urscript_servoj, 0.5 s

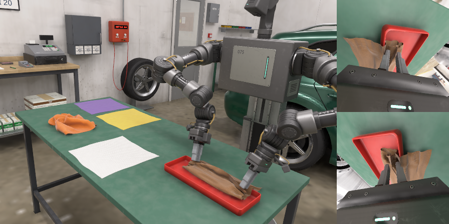R joints 81 7 -114 109 -59 -44 93, 474 -12 850, 43 21 -88, -90 1 -44, 18. L joints 74 48 -107 119 -41 -40 50, 486 234 848, 43 -21 -88, 90 -1 44, 18. Torso joints 783. Base. Camera 1288 619 1389, -67 -67 -31, -72 69 5
servoj([1.4075, 0.1219, -1.9832, 1.8961, -1.0357, -0.7638, 1.6260]) # right
rq_move(214) # right
servoj([1.2950, 0.8406, -1.8760, 2.0755, -0.7217, -0.6913, 0.8785]) # left
rq_move(214) # left
set_torso([0.783])
set_base([0.000, 0.000, 0.0000])

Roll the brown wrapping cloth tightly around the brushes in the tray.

servoj([1.4088, 0.1335, -1.9244, 1.7827, -0.9607, -0.5177, 1.5110]) # right
rq_move(200) # right
servoj([1.3549, 0.7740, -1.8718, 1.9929, -0.8270, -0.4517, 0.9965]) # left
rq_move(200) # left
set_torso([0.785])
set_base([0.000, 0.000, -0.0005])
